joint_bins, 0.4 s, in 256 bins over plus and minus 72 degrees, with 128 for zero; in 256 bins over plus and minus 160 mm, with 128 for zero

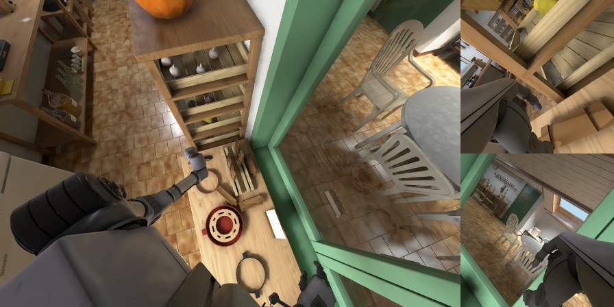R joints -54 -1 136 -22 -19 24, 269 -290 348, 47 -7 -88, 87 -12 47, 24, tips 15 20 124, 23 73 125, 5 44 75, -11 40 66, -27 38 60. L joints -11 9 70 -37 -60 88, 301 450 73, -14 9 -99, -34 -94 -4, 34, tips 15 -13 124, 24 -80 126, 5 -44 74, -11 -40 66, -27 -38 59. Torso joints 723. Base. Head 43 68. Camera 202 39 1011, 27 26 -93, 68 -73 0

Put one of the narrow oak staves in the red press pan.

128 128 128 128 128 128 64 128 128 128 128 128 128 128 128 128 128 128 128 128 128 128 134 124 123 122 122 122 107 128 128 128 128 127 128 128 128 128 128 128 128 128 128 128 128 128 128 128 128 128
